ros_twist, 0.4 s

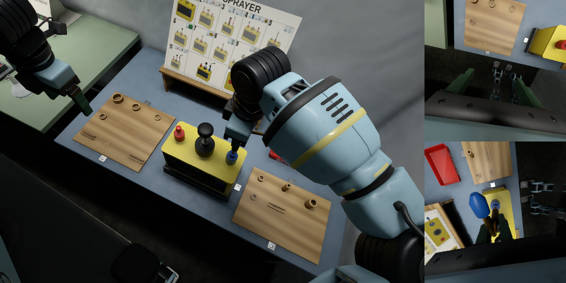R 485 -156 311, 0 0 -100, -100 -7 0, 16. L 349 226 340, -1 1 -100, 7 -100 -1, 90. Base. Camera 222 -203 769, 43 19 -88, 49 -87 6

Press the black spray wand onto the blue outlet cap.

right_twist: {linear: {x: 0.000, y: 0.000, z: -0.022}, angular: {x: 0.00, y: 0.00, z: 0.00}}
right_gripper: {position: 0.000}
left_twist: {linear: {x: 0.000, y: 0.000, z: 0.000}, angular: {x: 0.00, y: 0.00, z: 0.00}}
left_gripper: {position: 0.090}
cmd_vel: {linear: {x: 0.000, y: 0.000}, angular: {z: 0.000}}
